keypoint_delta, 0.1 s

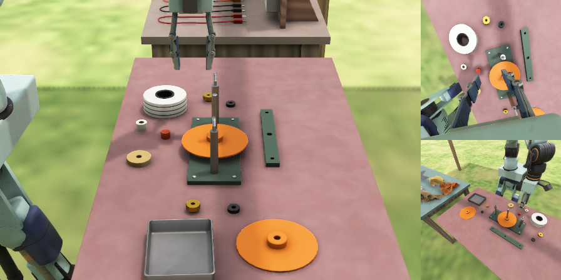R -44 608 1411, 1 100 0, 100 -1 -2, 60. Base. Camera 805, 0 50 86, 100 1 0

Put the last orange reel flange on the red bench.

R527499456499500499499500499 B500500500
